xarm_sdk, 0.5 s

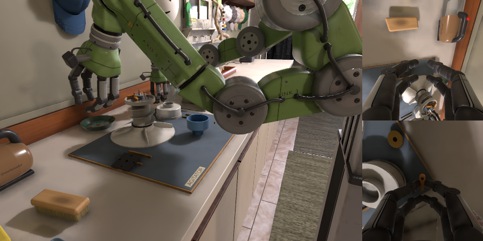R 685 -301 976, 0 0 -100, 85 -53 0, 3, tips 18 -9 146, 18 10 146, -18 5 145, -18 -6 145. L 491 287 1148, 47 0 -88, 88 0 47, 16, tips 19 16 146, 18 -16 146, -18 -16 146, -18 16 146. Base. Camera 50 659 1299, 44 -82 -36, -89 -46 -3
right.set_servo_cartesian([684.8, -300.9, 975.6, 179.9, 0.1, 58.1])
right.set_gripper_position(21)
right.move_thumb(18.2, -9.4, 146.2)
right.move_index(18.4, 9.8, 146.2)
right.move_middle(-18.4, 4.9, 145.4)
right.move_ring(-18.4, -5.7, 145.1)
left.set_servo_cartesian([491.1, 286.9, 1148.0, 152.0, -0.2, 90.1])
left.set_gripper_position(111)
left.move_thumb(18.9, 16.4, 146.4)
left.move_index(18.4, -16.0, 146.2)
left.move_middle(-18.4, -16.5, 146.4)
left.move_ring(-18.4, 16.0, 146.5)
base.move(0.0, 0.0, 0.0)

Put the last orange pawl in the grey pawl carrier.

right.set_servo_cartesian([656.9, -250.5, 1009.8, 180.0, 0.1, 58.6])
right.set_gripper_position(0)
right.move_thumb(18.2, 4.0, 139.8)
right.move_index(18.4, -9.5, 136.5)
right.move_middle(-18.4, -11.8, 136.3)
right.move_ring(-18.4, 11.0, 136.1)
left.set_servo_cartesian([490.7, 287.0, 1148.2, 152.0, -0.2, 90.1])
left.set_gripper_position(114)
left.move_thumb(18.9, 15.8, 146.4)
left.move_index(18.4, -15.9, 146.2)
left.move_middle(-18.4, -16.8, 146.3)
left.move_ring(-18.4, 16.3, 146.5)
base.move(0.1, 0.0, 0.0)
